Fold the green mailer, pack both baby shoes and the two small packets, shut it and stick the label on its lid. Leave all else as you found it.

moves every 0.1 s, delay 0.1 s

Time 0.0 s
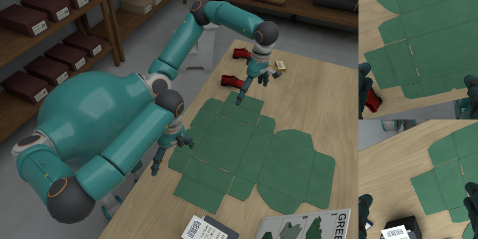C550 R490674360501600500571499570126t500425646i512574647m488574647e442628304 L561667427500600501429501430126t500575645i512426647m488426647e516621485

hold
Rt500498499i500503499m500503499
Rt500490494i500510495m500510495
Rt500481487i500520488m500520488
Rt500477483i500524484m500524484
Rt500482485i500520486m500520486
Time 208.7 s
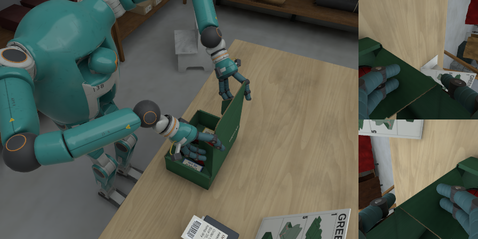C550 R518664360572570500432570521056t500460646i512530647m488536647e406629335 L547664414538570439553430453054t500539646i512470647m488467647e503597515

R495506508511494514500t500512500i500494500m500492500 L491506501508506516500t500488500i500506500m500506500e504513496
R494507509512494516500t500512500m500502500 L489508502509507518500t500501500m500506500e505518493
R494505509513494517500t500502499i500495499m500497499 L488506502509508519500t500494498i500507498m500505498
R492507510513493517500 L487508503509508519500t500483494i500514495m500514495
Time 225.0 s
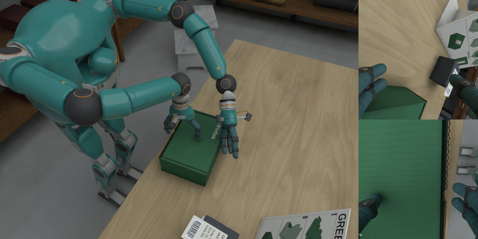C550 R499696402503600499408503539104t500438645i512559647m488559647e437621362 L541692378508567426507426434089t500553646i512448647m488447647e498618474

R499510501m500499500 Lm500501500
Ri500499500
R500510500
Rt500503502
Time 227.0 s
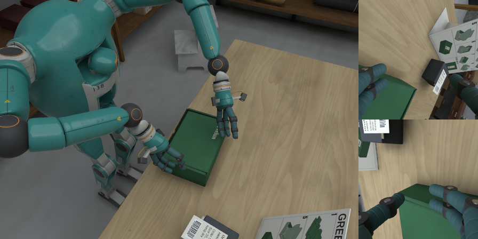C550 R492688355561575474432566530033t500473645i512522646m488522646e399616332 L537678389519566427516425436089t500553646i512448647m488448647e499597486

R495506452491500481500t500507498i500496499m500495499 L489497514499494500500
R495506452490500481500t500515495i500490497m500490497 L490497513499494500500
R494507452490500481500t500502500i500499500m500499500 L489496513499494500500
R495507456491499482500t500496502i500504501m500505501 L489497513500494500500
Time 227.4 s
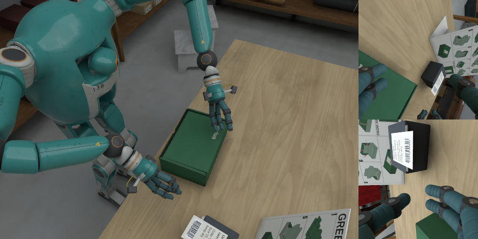C550 R491690333579551465454586521014t500484642i512515644m488515644e385626327 L532676395526564428522423440089t500553646i512448647m488448647e498592491

R496504473494499489500i500507502 L494498508
R499501491 L498500502500499500500
hold
L501501500
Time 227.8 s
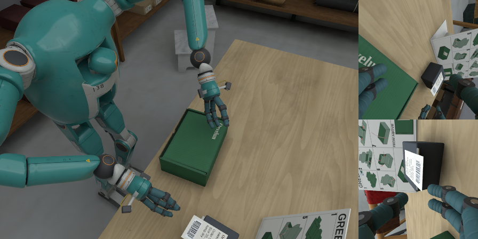C550 R491691326584541464462591516028t500477645i512521646m488522646e380631327 L531676397529564429524423440089t500553646i512448647m488448647e498590493

hold
L500500500
R500500501
hold
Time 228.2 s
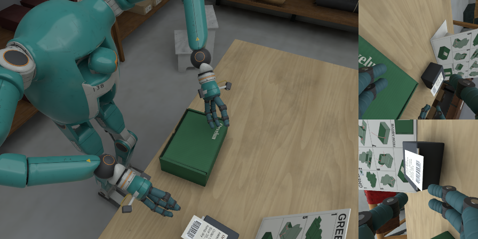C550 R491691326584541464462591516028t500477645i512521646m488522646e380631327 L531676397528564429524423440089t500553646i512448647m488448647e498590493

hold
hold
R508513491497501493500
R516526483494501487500
R517525483495500490500
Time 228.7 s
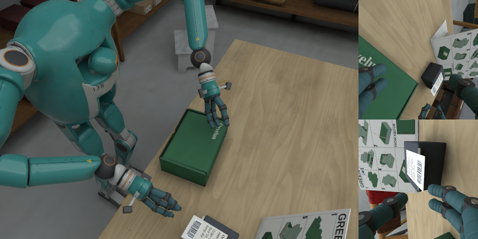C550 R493694324586534462469594514028t500477645i512521646m488522646e382640328 L531676397528564429524423440089t500553646i512448647m488448647e498591493

R517513485497500494500
R517504487
R515503490500500499500
R510500494
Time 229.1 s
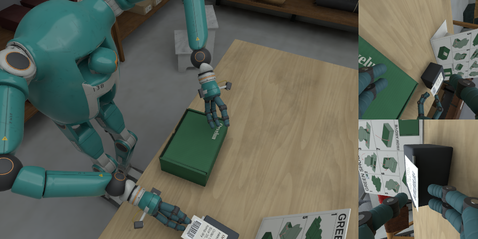C550 R501699318588526461477597510028t500477645i512522646m488522646e387646330 L531676397528564429524423440089t500553646i512448647m488448647e498590493

hold
hold
hold
Rt500505500i500496500m500496500
hold
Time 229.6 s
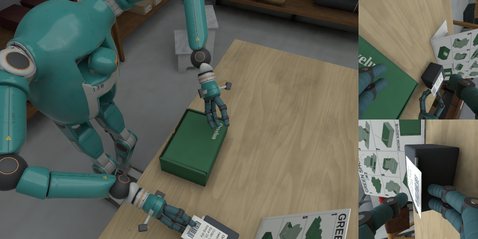C550 R503699317589525461477597511028t500477645i512521646m488522646e388647330 L531676397528564429524423440089t500553646i512448647m488448647e498590493

Ri500496500m500496500
Rt500505500i500496500m500496500
Ri500496500m500496500
Rt500505500i500496500m500496500
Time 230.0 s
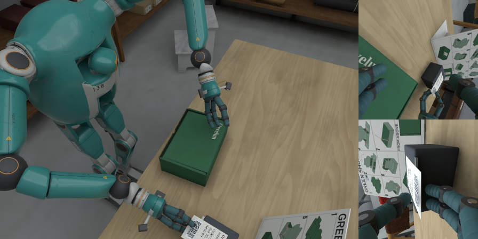C550 R503699317589525461477597511017t500483645i512517646m488517646e388647330 L531676397528564429524423440089t500553646i512448647m488448647e498591493

Rt500505500i500496500m500496500
Rt500505500i500496500m500496500
Rt500505500i500496500m500496500
Rt500505500i500496500m500496500
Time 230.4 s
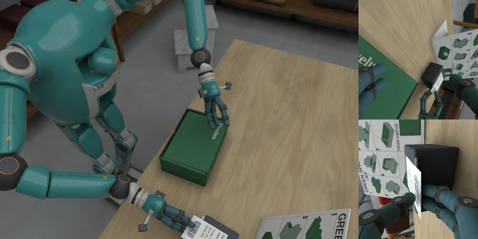C550 R503699317588525461477597511006t500489645i512512646m488513646e388647330 L531676397528564429524423440089t500553646i512448647m488448647e498591493

Rt500505500i500496500m500496500
Ri500496500m500496500
Rt500501500i500495500m500496500
Rt500499500i500501500m500498500
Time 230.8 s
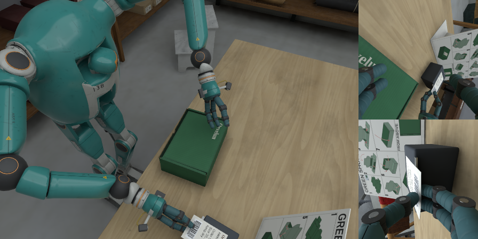C550 R503699317588525461477597511000t500493646i512509647m488509647e388647330 L531676397528564429524423440089t500553646i512448647m488448647e498591493

Rt500505498i500498499m500498499
Rt500509496i500495497m500496498
Rt500512494i500492496m500494496
Rm500493497
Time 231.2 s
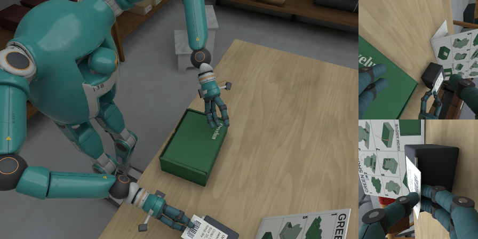C550 R503699317589525461477597511000t500494645i512508646m488508646e388647330 L531676397528564429524423440089t500553646i512448647m488448647e498590493

Rt500510495i500492497
hold
R498498501
R496492502e498490497
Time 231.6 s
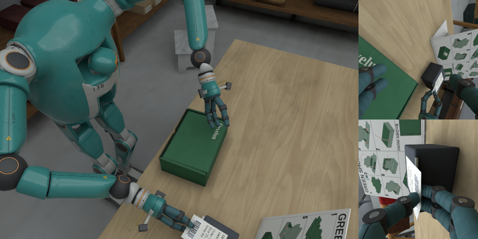C550 R503699317589525461477597511000t500495645i512508646m488508646e388646330 L531676397528564429524423440089t500553646i512448647m488448647e498591493

R493486504
R490481507
R489476507
R489470507
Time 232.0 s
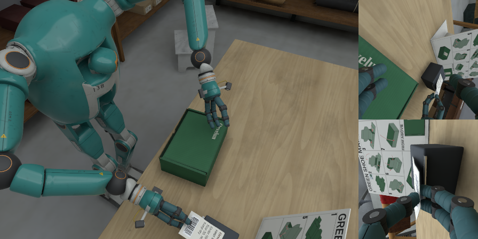C550 R500692319588526461477597511000t500495645i512508646m488508646e384639328 L531676397528564429524423440089t500553646i512448647m488448647e498590493

R490468513
R491470524500499500500
R495478536500498500500
R501490545500497500500
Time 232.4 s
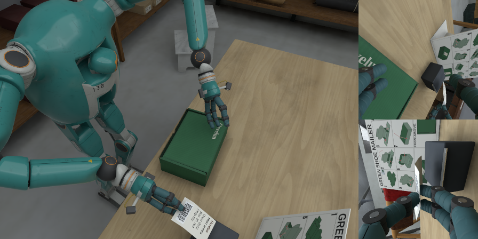C550 R495679327589526462477597510000t500495645i512507646m488508646e380631327 L531676397528564429524423440089t500553646i512448647m488448647e498591493

R504500551500497500500
R505502552500497500500e521510504
R505502552500497500500e524511505
R505501552500497499500e526514507
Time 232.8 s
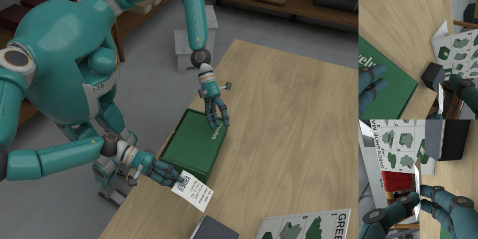C550 R495679349590526466476597509000t500495645i512507646m488508646e389635329 L531676397528564429524423440089t500553646i512448647m488448647e498590493

R504504553500497500500e528516509
R504502552500497500500
R505502552500496500500
R505502553500496500500
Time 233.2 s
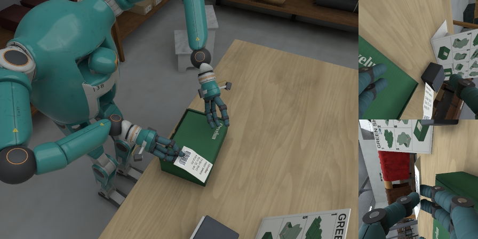C550 R496680372592526470476597508000t500495645i512507646m488508646e401643334 L531676397528564429524423440089t500553646i512448647m488448647e498590493

R504502553500497500500t500509496m500492496
R504501552500497500500
R503501540
R502501519500499499500
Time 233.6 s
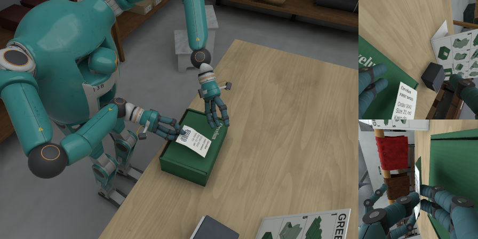C550 R497681395593526475475597507000t500495645i512508646m488507646e414651344 L531676397528564429524423440089t500553646i512448647m488448647e498590493

hold
hold
hold
R500500500
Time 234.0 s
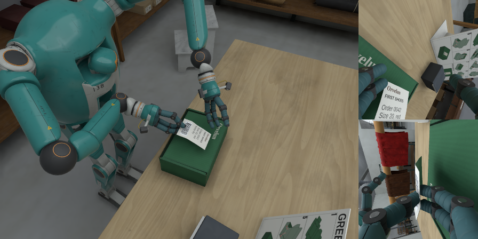C550 R497681397593525475476597507000t500495645i512508646m488507646e414652344 L531676396528564429524423440089t500553646i512448647m488448647e498590493

R500501500500500501500e502496499
R502511499501500504500 L499501499
R505520497502500507500
R504520498504500511500 L499501499
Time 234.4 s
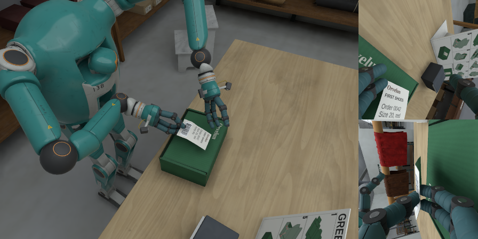C550 R498684397592529475472596508000t500495645i512508646m488507646e415652345 L531676396528564429524423440089t500553646i512448647m488448647e498591492

R501513499505500514500 L499500500
R499509500505500516500 L498499501500499500500
R498507501505500515500 L497499499
R498504501503500509500 L488500486
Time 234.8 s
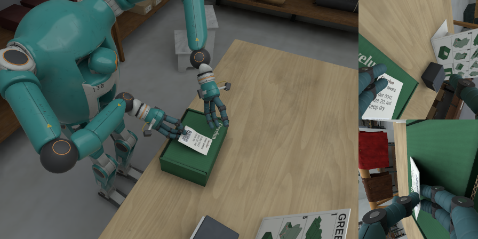C550 R498690397584549478453587513000t500495645i512508646m488508646e416647344 L530676396529564429524423441089t500553646i512448647m488448647e498590492

L478502473
L476506470
L480510474
L485515482
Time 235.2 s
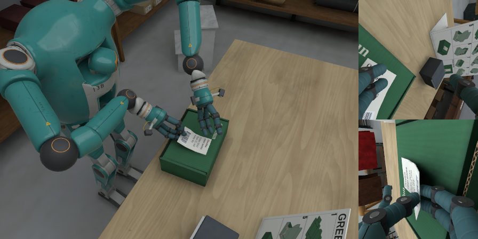C550 R497691397581554478448584515000t500495645i512508646m488508646e417647344 L522678386529564429524424440089t500553646i512448647m488448647e494591480

L490518490
L494518496
L497516499e507517501
L499513500
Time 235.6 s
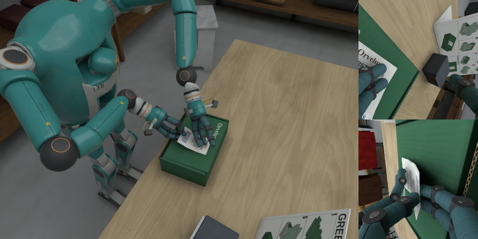C550 R498691397581554478448584515000t500495645i512508646m488508646e417647344 L518685381529564429524424440089t500553646i512448647m488448647e495598477

L500510501
Ri500491496m500493497 L500509501
Lm500496500
Li500494501m500494500
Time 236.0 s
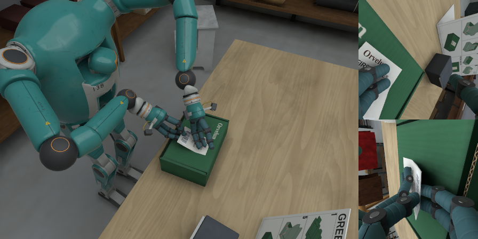C550 R497691397581554478448584515000t500495645i512508647m488507646e417647344 L518687382529565429525424440083t500553646i512453646m488453647e496599477

Li500492501m500492500
Li500491501m500491500
Li500490500
Li500489499m500490499
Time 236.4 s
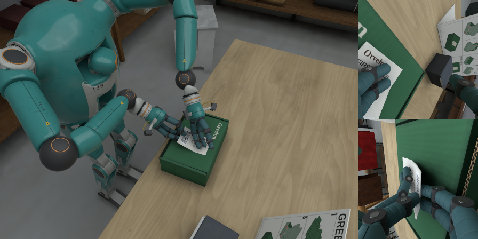C550 R497691397581554478448584515000t500495645i512508647m488507646e417647344 L518687382529565430525424440084t500554646i512453647m488452647e496599477

Rt500506497i500493497m500495498 Li500488499m500489499
Rt500502499i500498499m500498499 Li500487499
Rt500499500i500501500m500501500 Li500487499m500488499
Rt500498500i500502500m500502500 Li500487499
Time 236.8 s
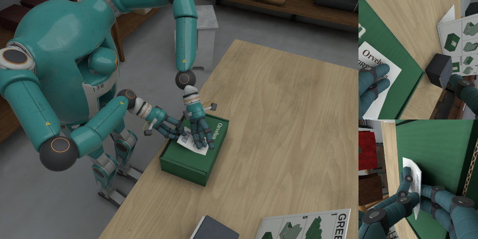C550 R497691397581554478448584515000t500494645i512508647m488508646e417647344 L518687382529565430524424440085t500553646i512452647m488451647e496599477

Rt500497500i500504500m500503500 Li500486499m500488499
Rt500496500i500505500m500504500 Li500486499m500487499
Rt500492500i500507500m500507500 Li500485499
R500500500500500501500i500506499m500507500 Lm500487499
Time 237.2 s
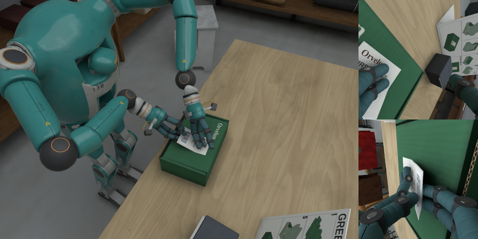C550 R497691397582554478448584514005t500490645i512512647m488512646e417647344 L518687381529565429524424440086t500553646i512451647m488450647e496599477

Ri500505499m500506500 Li500484498m500486498
Rm500503500
L500509501i500484498
R499500500500500500500m500502501 Li500484498
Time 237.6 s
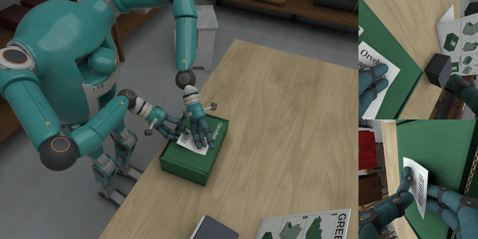C550 R498691397581554478448584514015t500485645i512517646m488517646e417646344 L518686381529564429524423440087t500553646i512449647m488449647e496599477

Lm500487498
Li500484498
Ri500500499 Lm500486498
R500501499i500499500 Li500483498
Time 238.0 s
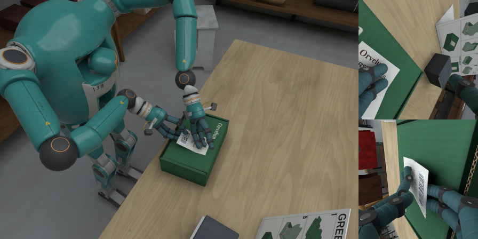C550 R498691397581554479448584514016t500485645i512517646m488518647e417646344 L518686381530564429524423440087t500553646i512449647m488449647e495599477

hold
R499500500
R493497501i500499500 Li500483497
R485493503
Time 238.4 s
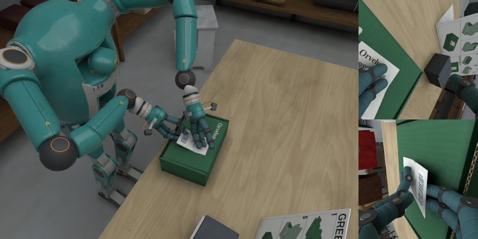C550 R497691397581554478448584514016t500485645i512517647m488518647e416646344 L518686381530564429524423440088t500553646i512449647m488448646e495599477

R473488499i500498499m500498500
R466484492i500498499m500497500
R472490476500499502500
R482498464500497504500 Lm500488499
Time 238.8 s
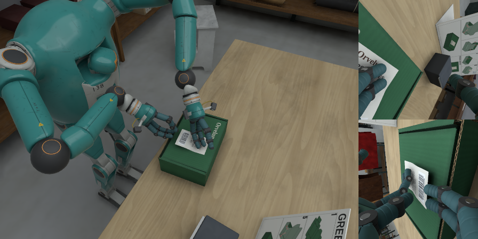C550 R485686395581554479448584514014t500485645i512516647m488516647e408642337 L518686381529564429524424440089t500553646i512447646m488447646e495599477

R496502469501492507500
R508503481502488511500 Lm500489499
R515503488502486513500 Li500485498
R516504490501486513500
